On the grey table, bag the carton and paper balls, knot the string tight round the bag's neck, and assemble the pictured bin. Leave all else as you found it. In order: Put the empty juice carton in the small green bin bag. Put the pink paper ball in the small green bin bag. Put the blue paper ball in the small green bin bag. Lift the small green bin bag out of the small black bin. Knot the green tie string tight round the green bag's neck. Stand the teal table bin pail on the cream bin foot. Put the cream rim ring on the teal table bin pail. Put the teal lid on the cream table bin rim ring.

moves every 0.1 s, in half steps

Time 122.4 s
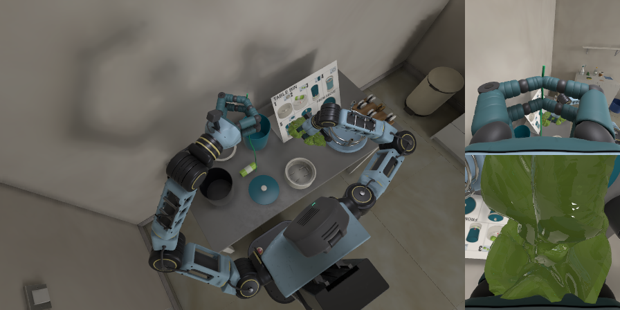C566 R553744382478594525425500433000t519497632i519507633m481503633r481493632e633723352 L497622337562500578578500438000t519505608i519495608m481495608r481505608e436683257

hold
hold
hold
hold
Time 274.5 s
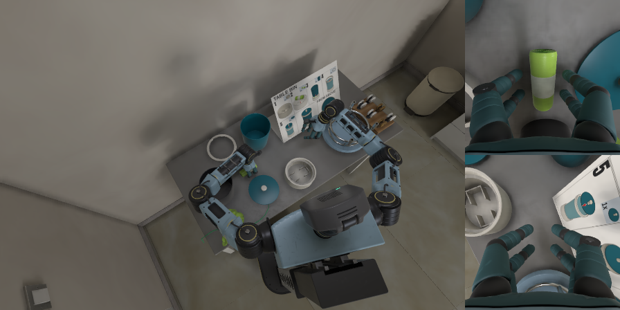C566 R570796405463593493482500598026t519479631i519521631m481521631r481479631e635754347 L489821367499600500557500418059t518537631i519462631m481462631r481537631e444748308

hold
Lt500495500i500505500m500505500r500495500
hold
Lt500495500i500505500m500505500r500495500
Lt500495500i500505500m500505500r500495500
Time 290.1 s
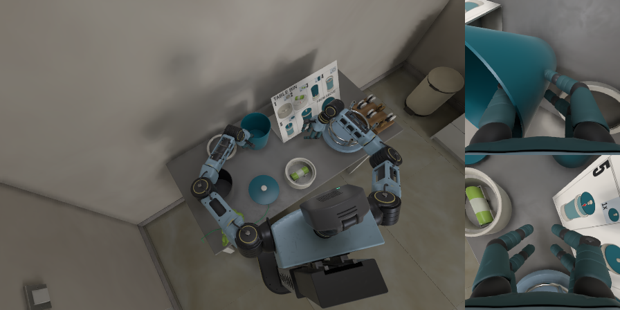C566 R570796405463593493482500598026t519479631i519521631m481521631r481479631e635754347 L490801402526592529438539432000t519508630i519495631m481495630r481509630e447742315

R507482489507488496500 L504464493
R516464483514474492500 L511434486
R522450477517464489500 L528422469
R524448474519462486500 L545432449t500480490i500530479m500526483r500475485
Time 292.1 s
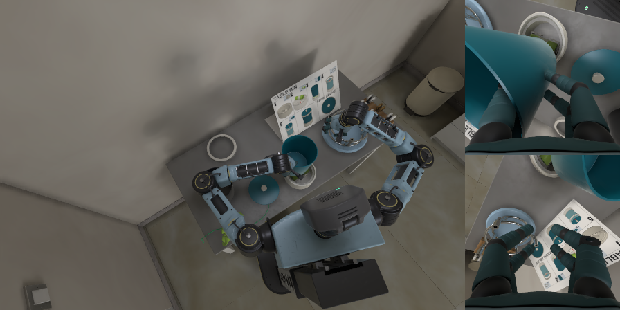C566 R588755388491597524404485525026t519479631i519521631m481521631r481479631e654735342 L540777351526592529438539432000t519508630i519495631m481495630r481509629e451735320

R522450475517462487500 L545496449
R522450475517464487500 Li500536471m500531477
R522448475519464488500
R522448475519462488500
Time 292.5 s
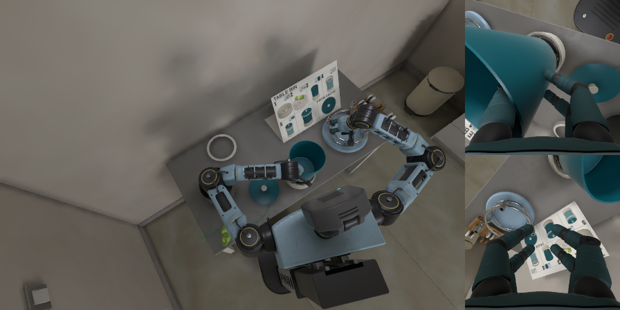C566 R592747384492594533400491501026t519479631i519521631m481521631r481479631e659730338 L546777345526592529437539432000t519508630i519495631m481495630r481509629e456735323

R521448473519462486500
R520452475517464487500
R513468481512476490500
hold
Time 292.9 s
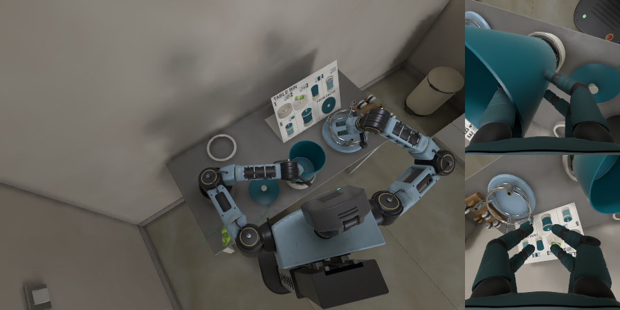C566 R596739381491591540402499481026t519479631i519521631m481521631r481479631e663726333 L546777345526592529437539432000t519508630i519495631m481495630r481509629e456735323

R501494496
hold
R498498499500500500500
hold
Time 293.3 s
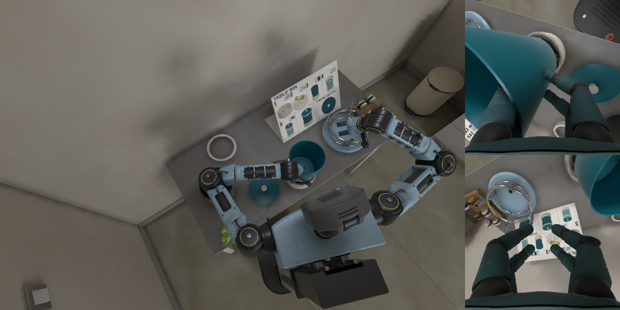C566 R596738380491591541402500478026t519479631i519521631m481521631r481479631e663726333 L546777345526592528437539432000t519508630i519495631m481495630r481509629e456735323

hold
L499498496
R497500497
hold
Lt500477486i500537470r500470480
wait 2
L503514497
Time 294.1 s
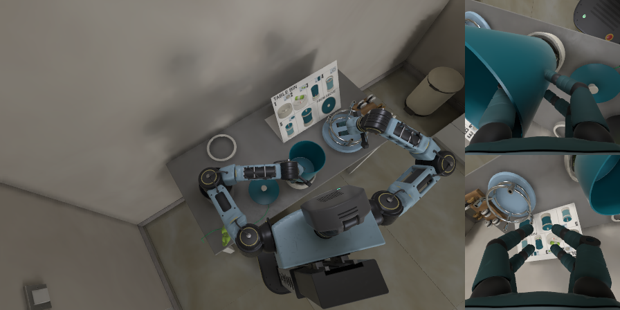C566 R596738380491591541402500478026t519479631i519521631m481521631r481479631e663726333 L546777345526592529437539432000t519508630i519495631m481495630r481509629e456735323

L508528498
L508538498
L503538497
L499526498
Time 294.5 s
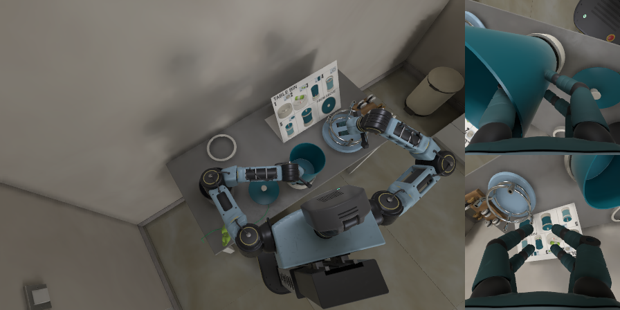C566 R596738380491591541402500478026t519479631i519521631m481521631r481479631e663726333 L547783345526592528437538432000t519508630i519495631m481495630r481509629e457738323

hold
hold
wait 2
L499502498
L499506498
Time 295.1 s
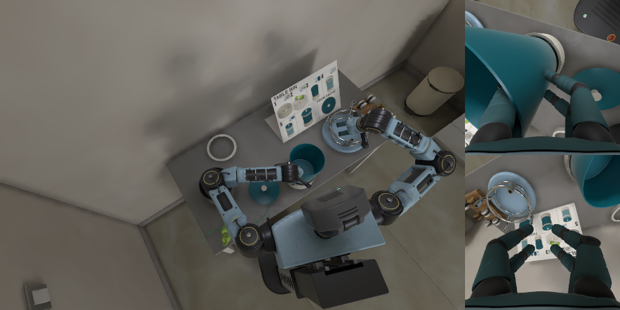C566 R596738380491591541402500478026t519479631i519521631m481521631r481479631e663726333 L547785345526592529437539432000t519508630i519495631m481495630r481509629e457739323

L497510497
L497512497m500530478
L497512497
L499512498
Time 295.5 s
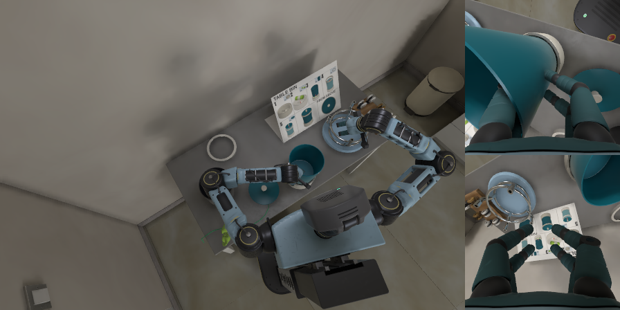C566 R596738380491591541402500478026t519479631i519521631m481521631r481479631e663726333 L547787345526592529437539432000t519508630i519495631m481495630r481509629e456740322

L499512498
L499512498
L499512496
L499498496
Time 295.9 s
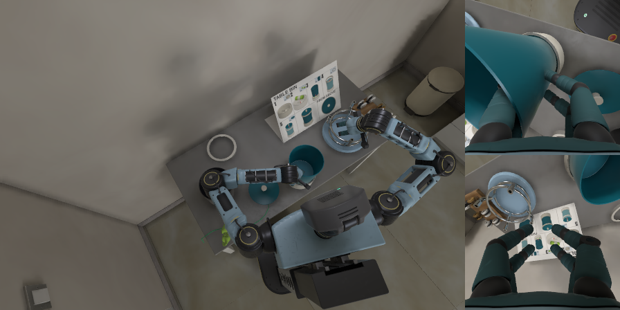C566 R596738380491591541402500478026t519479631i519521631m481521631r481479631e663726333 L547789345526592529438539432000t519508630i519495631m481495630r481509629e456741322

hold
hold
hold
hold
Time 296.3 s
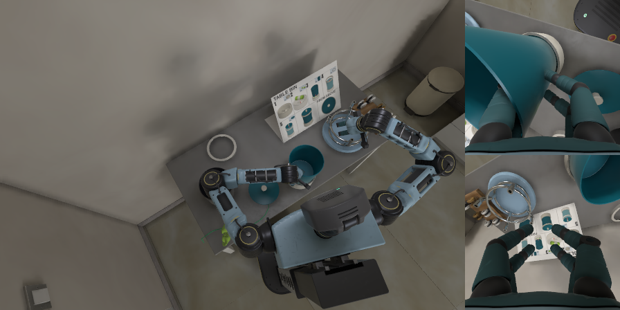C566 R596738380491591541402500478026t519479631i519521631m481521631r481479631e663726333 L547789346526592528437539432000t519508630i519495631m481495630r481509629e457741322

hold
Lt500483491i500528480m500522486r500478488
Lt500495498i500509496m500507497r500493497
Lt500501500i500499500m500499500r500501500
Lt500503500i500497500m500497500r500503500
Lt500505500i500494500m500494500r500505500
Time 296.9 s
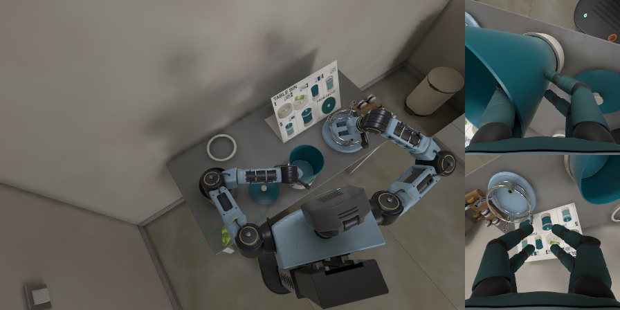C566 R596738380491591541402500478026t519479631i519521631m481521631r481479631e663726333 L547789345526592529438539432002t519510630i519492631m481492631r481511630e457741322

Lt500517500i500480499m500481500r500518501
Lt500517501i500480499m500482500
Lt500510501i500487500m500487500r500510501
Li500496500m500495500
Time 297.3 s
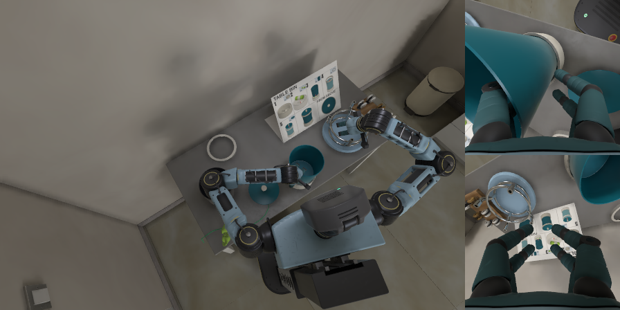C566 R596738380491591541402500478026t519479631i519521631m481521631r481479631e663726333 L547789345526592529438539432036t519526631i519474631m481476631r481526631e456741322

hold
hold
hold
L498454499
L498408499
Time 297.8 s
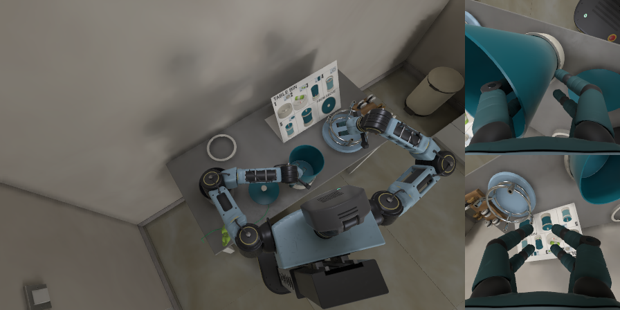C566 R596738380491591541402500478026t519479631i519521631m481521631r481479631e663726333 L547787345526592529438539432035t519526631i519474631m481475631r481526631e456741322

L492380500
L479386506498500501500
L447412520495498504500
L415440531493494506500
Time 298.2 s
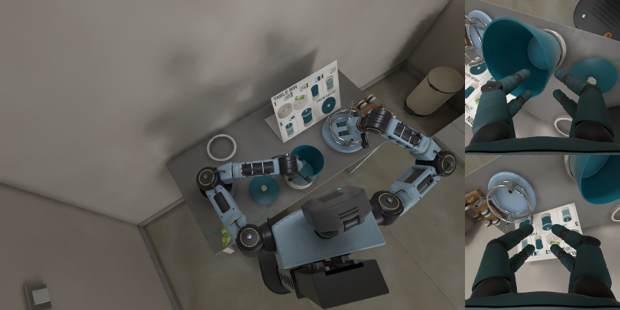C566 R596738380491591541402500478026t519479631i519521631m481521631r481479631e663726333 L542767348525593528438537431035t519526631i519474631m481475631r481526631e455732323

L389460541492492507500
L378472546492492507500
L375476549490492507500e437482443
L375480549490492507500
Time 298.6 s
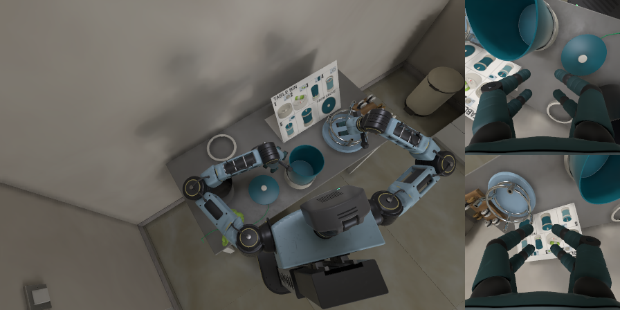C566 R596738380491591541402500478026t519479631i519521631m481521631r481479631e663726333 L521762356521595523440531427035t519526631i519474631m481475631r481526631e443729314

L375484549490492509500
L375488549490492509500
L374494548492492509500
L374500548492492509500
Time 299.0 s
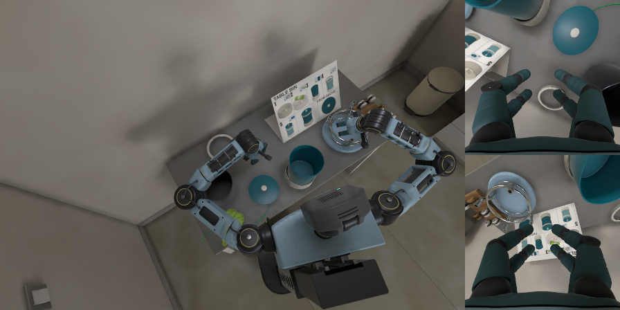C566 R596738380491591541402500478026t519479631i519521631m481521631r481479631e663726333 L499760364516597518442524422035t519526631i519474631m481475631r481526631e436727306

L376510547492492509500
L382524545490492509500
L392542542490492509500
L399560540490492509500
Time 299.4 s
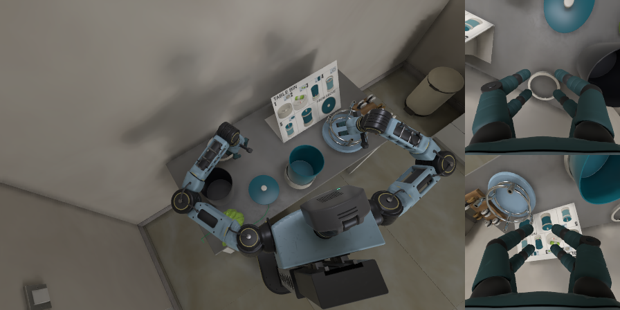C566 R596738380491591541402500478026t519479631i519521631m481521631r481479631e663726333 L479765372511599513444517419035t519526631i519474631m481475631r481526631e434728302

L406578536492490509500
L412592534492492509500e502518501
L415600531492492509500
L415604531490492509500
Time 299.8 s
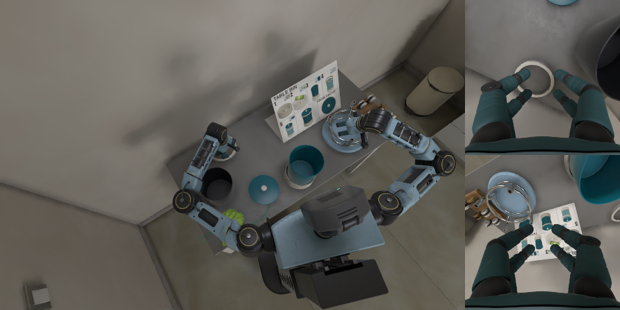C566 R596738380491591541402500478026t519479631i519521631m481521631r481479631e663726333 L465778378508599508448511416035t519526631i519474631m481475631r481526631e434731302

L417604531490492509500
L418604533492492509500
L418604533493492511500
L421600530493492511500
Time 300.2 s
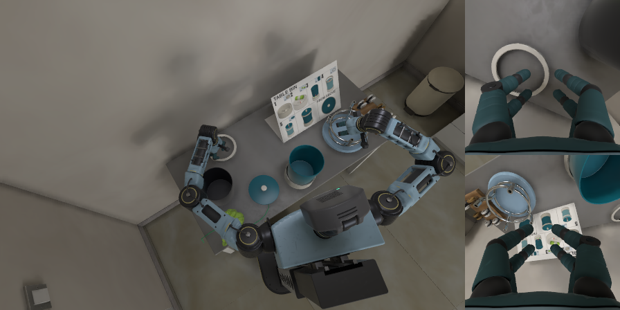C566 R596738380491591541402500478026t519479631i519521631m481521631r481479631e663726333 L449798384503600501452503412035t519526631i519474631m481475631r481526631e438736306

L445570518
hold
L492512500
hold
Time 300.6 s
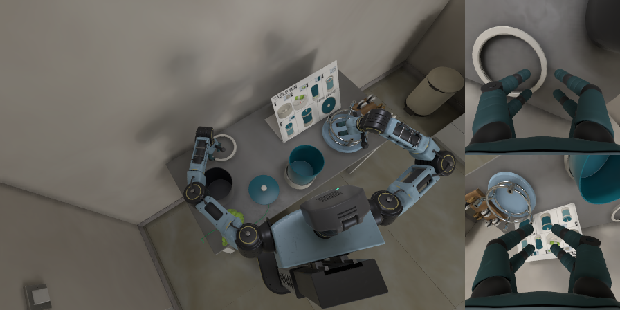C566 R596738380491591541402500478026t519479631i519521631m481521631r481479631e663726333 L443805386500600500453500412035t519526631i519474631m481475631r481526631e441739310

hold
L499524498
L498548499
L496564499
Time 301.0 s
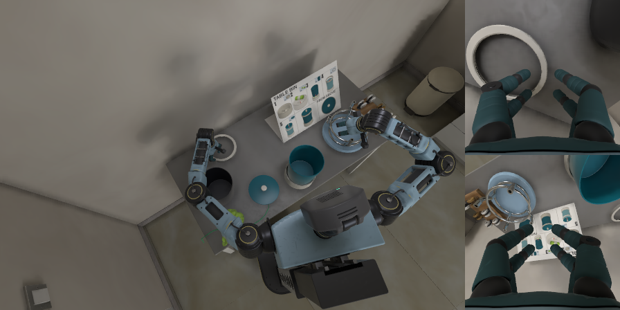C566 R596738380491591541402500478026t519479631i519521631m481521631r481479631e663726333 L443810386500600500453500412035t519526631i519474631m481475631r481526631e442741310

L495564497
L499564496
L499558498
L501540498
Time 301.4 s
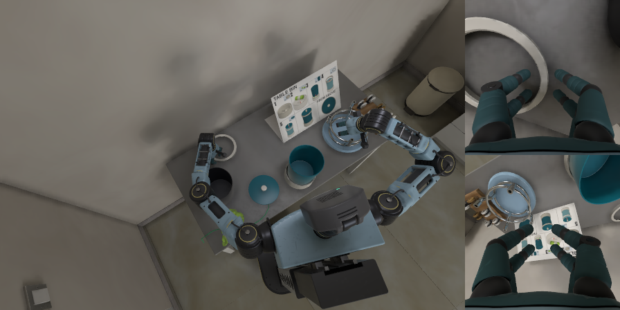C566 R596738380491591541402500478026t519479631i519521631m481521631r481479631e663726333 L443821386500600500453500412035t519526631i519474631m481475631r481526631e445746311

hold
hold
hold
hold
Lt500494500i500505500m500505500r500495500
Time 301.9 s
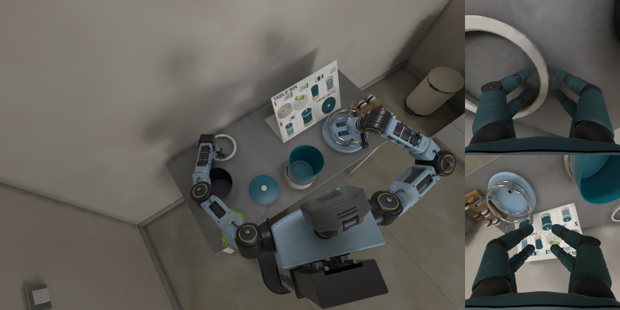C566 R596738380491591541402500478026t519479631i519521631m481521631r481479631e663726333 L443822386500600500453500412035t519525631i519474631m481475631r481526631e446747312

hold
Lt500494500i500505500r500495500
Lt500494500i500505500m500505500r500495500
Lt500494500i500505500m500504500r500495500
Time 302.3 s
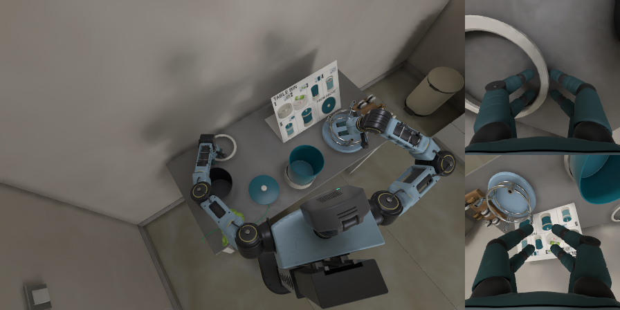C566 R596738380491591541402500478026t519479631i519521631m481521631r481479631e663726333 L443822386500600500453500412020t519517631i519481631m481481631r481520631e446747312

Lt500494500i500505500m500504500r500495500
Lt500494500i500505500m500504500r500495500
Lt500494500i500505500m500504500r500495500
Lt500494500i500505500m500504500r500495500
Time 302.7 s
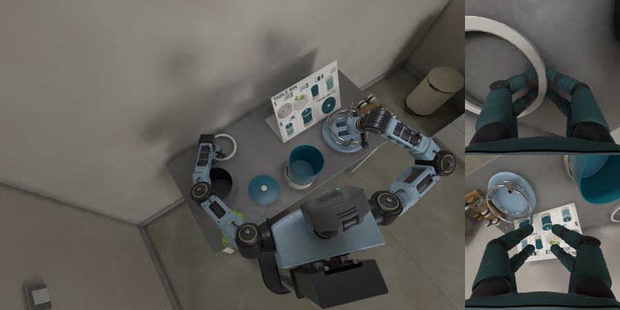C566 R596738380491591541402500478026t519479631i519521631m481521631r481479631e663726333 L443822386500600500453500412010t519511632i519485631m481484631r481514631e446747312

Lt500500499i500500499m500499500r500495500
L499500498i500500499m500499500r500495500
Lt500494497i500508497m500506498r500496498
Lt500487496i500517494m500516494r500487494
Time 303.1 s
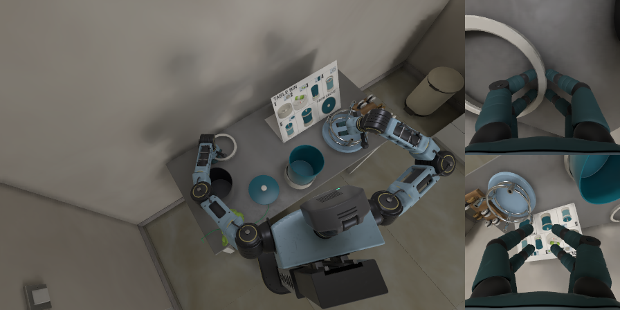C566 R596738380491591541402500478026t519479631i519521631m481521631r481479631e663726333 L443822386500600500453500412010t519511631i519484631m481483631r481511631e446747312

Lt500482493i500525489m500524489r500479489
Lt499482492i500526488m500525488r500478488
Li500526487
Lm500523489
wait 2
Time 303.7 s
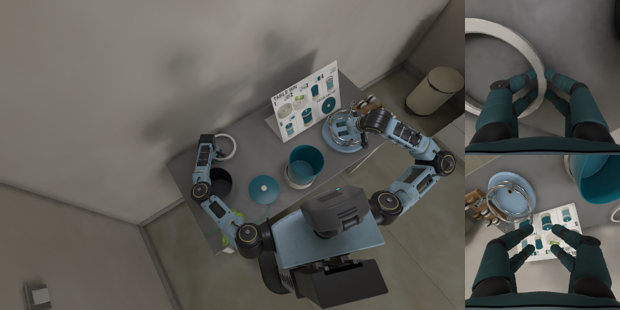C566 R596738380491591541402500478026t519479631i519521631m481521631r481479631e663726333 L443823386500600500453500412007t519509631i519485631m481486631r481510630e446747312

L509456495e484474496
L520412490e469460486
L540384480500498500500e460450476
L556382471e466460477
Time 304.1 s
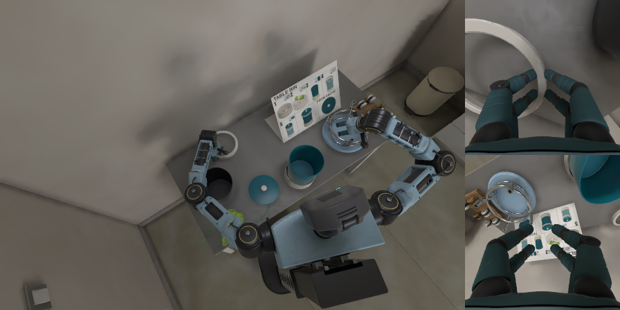C566 R596738380491591541402500478026t519479631i519521631m481521631r481479631e663726333 L446811385500600500453500411007t519509631i519485631m481486631r481510630e442741309

L566384468e473462481
L570384469
L570384469
L570384469
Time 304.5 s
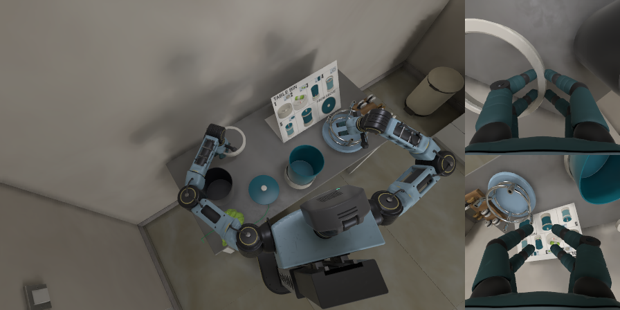C566 R596738380491591541402500478026t519479631i519521631m481521631r481479631e663726333 L459789379499600501454500411007t519509631i519485631m481486631r481510630e437735306

L569384467
L570386469
L572388468e510462518
L576392467e513460521
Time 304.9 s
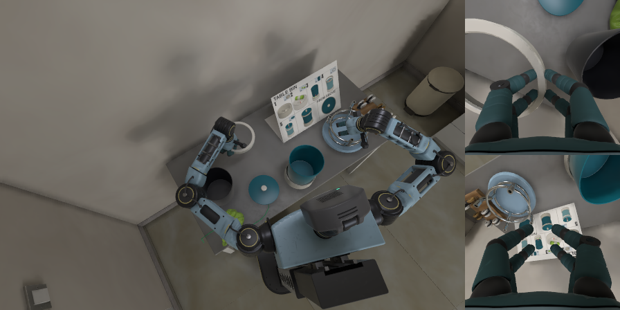C566 R596738380491591541402500478026t519479631i519521631m481521631r481479631e663726333 L471769374499600501454500411007t519509631i519485631m481486631r481510630e437729306

L581404464e515460523
L588420459e519456523
L600442456e522458525
L609462451e527460528
